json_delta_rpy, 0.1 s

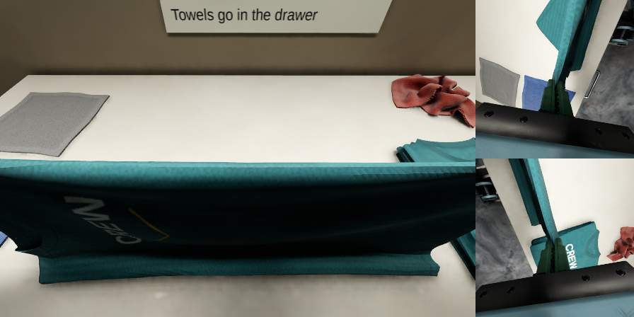R 358 -317 1056, 28 0 -96, 96 0 28, 3. L 358 301 1055, 29 0 -96, -96 1 -29, 3. Base. Head 0 48. Camera 222 0 1213, 67 0 -74, 0 -100 0

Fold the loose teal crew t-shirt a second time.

{"right": {"position": {"x": 3.8, "y": 0.1, "z": -5.1}, "grip": 0.00}, "left": {"position": {"x": 3.9, "y": -0.1, "z": -5.0}, "rotation": {"roll": 0.0, "pitch": 0.6, "yaw": 0.0}, "grip": 0.00}}
